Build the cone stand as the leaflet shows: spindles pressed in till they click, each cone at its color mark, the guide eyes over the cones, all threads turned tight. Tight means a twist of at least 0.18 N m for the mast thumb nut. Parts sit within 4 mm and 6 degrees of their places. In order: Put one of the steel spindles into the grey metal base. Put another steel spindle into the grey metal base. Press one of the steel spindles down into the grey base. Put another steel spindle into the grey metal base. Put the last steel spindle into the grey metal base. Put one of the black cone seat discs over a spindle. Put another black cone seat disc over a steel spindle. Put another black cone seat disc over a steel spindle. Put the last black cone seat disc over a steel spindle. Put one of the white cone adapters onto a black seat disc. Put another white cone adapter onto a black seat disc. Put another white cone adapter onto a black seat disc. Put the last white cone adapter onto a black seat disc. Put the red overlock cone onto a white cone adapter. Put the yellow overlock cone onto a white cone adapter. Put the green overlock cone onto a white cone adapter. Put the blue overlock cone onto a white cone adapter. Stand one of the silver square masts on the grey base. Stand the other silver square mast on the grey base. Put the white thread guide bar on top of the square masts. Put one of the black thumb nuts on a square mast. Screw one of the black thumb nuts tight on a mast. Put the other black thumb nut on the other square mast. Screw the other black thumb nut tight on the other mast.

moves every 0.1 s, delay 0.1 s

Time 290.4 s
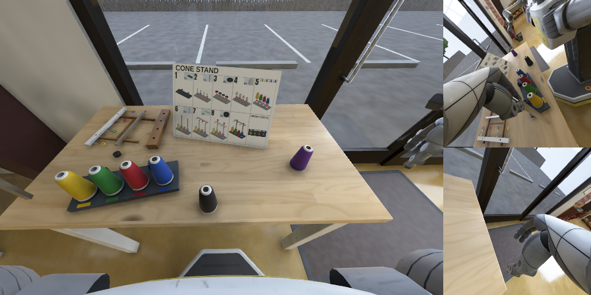C548 R627571306500600499576500565060t512512634i526589636m507589635r489543571e652522215 L368540292505600501403505478000t517460633i518439635m507452568r489453560e356517212

Lt504469485
Lt504469485
Lt504469485
Lt504469485
Lt504469485
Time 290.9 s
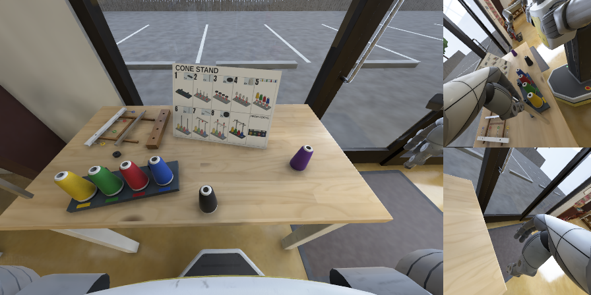C548 R627571306500600500576500565060t512512634i526589636m507589635r489543571e652522215 L368540292505600501403505478000t517460633i518439635m507452568r489453560e356517212

Lt504469486
Lt504469486
L501494499t504469485
L501485499t504469485
L504475502t504469485
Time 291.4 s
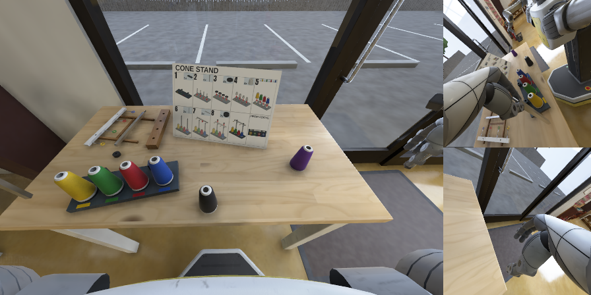C548 R627571306500600500576500565060t512512634i526589636m507589635r489543571e652522215 L369539292505600501403505478000t517460633i518439635m507452568r489453560e356517212

L510466506t504469485
L520465513t504469485
L531471520t504469485
L539480526t504469485
L543491529t504469485
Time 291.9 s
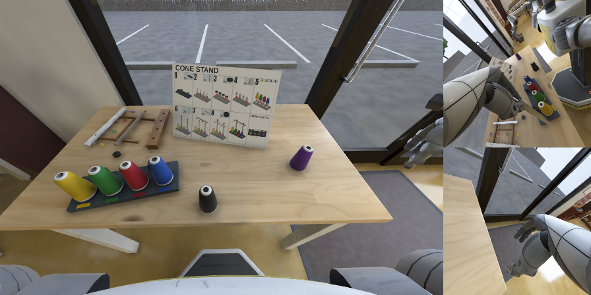C548 R627571306500600500576500565060t512512634i526589636m507589635r489543571e652522215 L379523300505600501403505478000t517460633i518439635m507452568r489453560e354515222

L543502528501500499500t504469485
L541512527t504469485
L534522523t504469485
L524531516t504469486
L514533509501499499500t504469486
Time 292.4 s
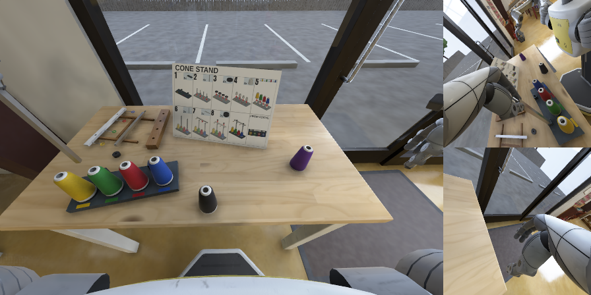C548 R627571306500600500576500565060t512512634i526589636m507589635r489543571e651522214 L398527313505600501403505478000t517460633i518439635m507452568r489453560e354514236

L506528503t504469485
L501520499t504469485
L500513498t504469485
L500507499t504469485
Lt504469485
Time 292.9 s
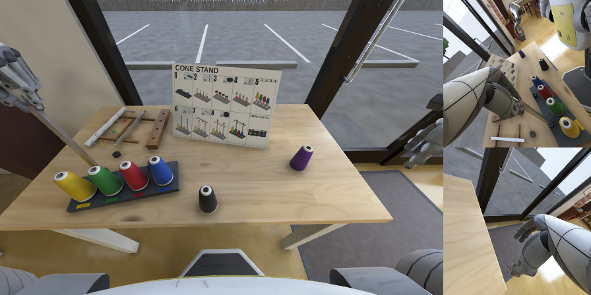C548 R627571306500600500576500565060t512512634i526589636m507589635r489543571e652522214 L403541316505600501403506477000t517460633i518439635m507452568r489453560e353514235

Lt504469485
Lt504469485
Lt504469485
L500500498t504469486
L500502498t504469486
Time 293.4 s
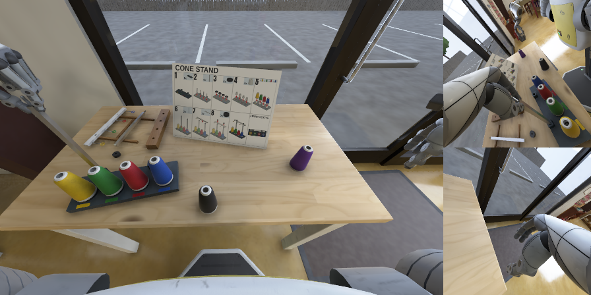C548 R627571306500600500576500565060t512512634i526589636m507589635r489543571e652522214 L402541316506600502403506477000t517460633i518439635m507452568r489453560e353514234

L500503498t505469485
L501503498t505469485
L501503498t505469485
L500503499t505469485
L500503499t505469485
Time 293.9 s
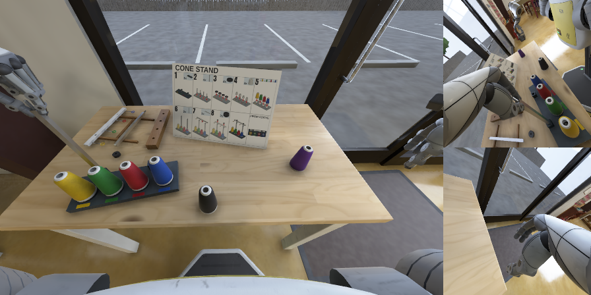C548 R627571306500600500576500565060t512512634i526589636m507589635r489543571e652522214 L403543316505600502403506477000t517460633i518439635m507452568r489453560e353515233

L500503499t505469486
L500504499t505469486
L500505499t505469486
L499499499t505469486
Lt505470486
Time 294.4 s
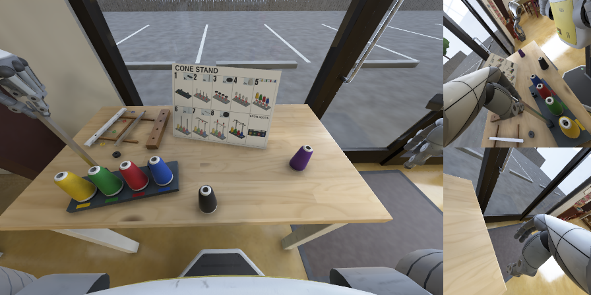C548 R627571306500600500576500565060t512512634i526589636m507589635r489543571e651522215 L402544316506600502403506477000t517460633i518439635m507452568r489453560e353515233

Lt505469485
Lt505469485
Lt505469485
Lt505469485
L500499499t505469486
L500497499t505469486
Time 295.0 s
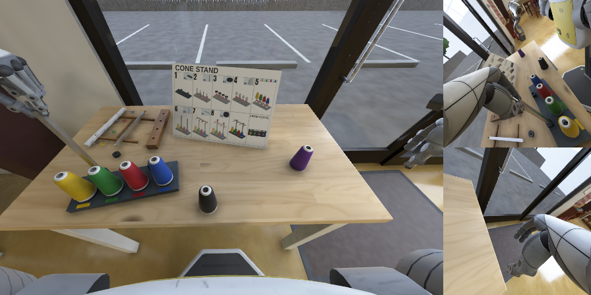C548 R627571306500600500576500565060t512512634i526589636m507589635r489543571e652522214 L402544316506600502403506477000t517460633i518439635m507452568r489453560e353515233

L500495499t505469486
L501493499t505469485
L501492499t505469485
L500493499t505469485
L500495499t505469485
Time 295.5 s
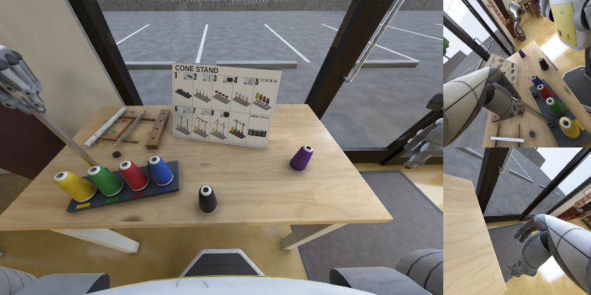C548 R627571306500600500576500565060t512512634i526589636m507589635r489543571e652522214 L402541316506600502403506477000t517460633i518439635m507452568r489453560e353514234

L500496498t505469485
L500497498t505469486
L500498499t505469486
Lt505469486
Lt505469485
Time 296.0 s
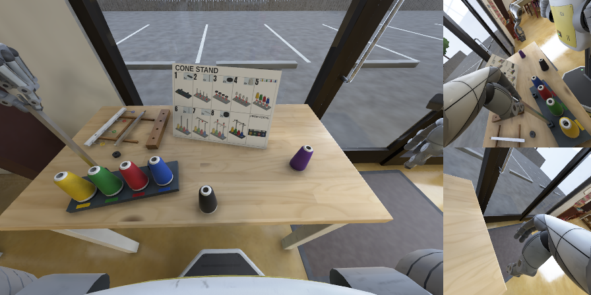C548 R627571306500600500576500565060t512512634i526589636m507589635r489543571e652522214 L402540316506600502403506477000t517460633i518439635m507452568r489453560e353514234

Lt505469485
L500500499
L500502499
L500504500
L500505500
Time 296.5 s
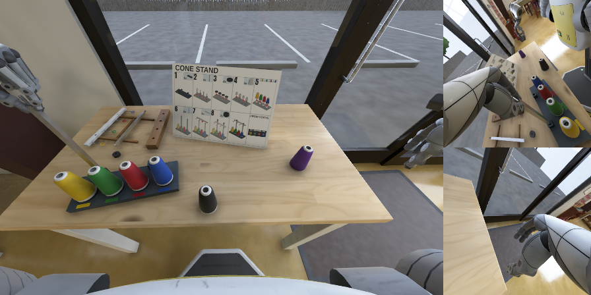C548 R627571306500600500576500565060t512512634i526589636m507589635r489543571e652522214 L402541316506600502403506477000t517460633i518439635m507452568r489453560e353514234

L500505499
L500504499
L501503499
L501504499
L500504499
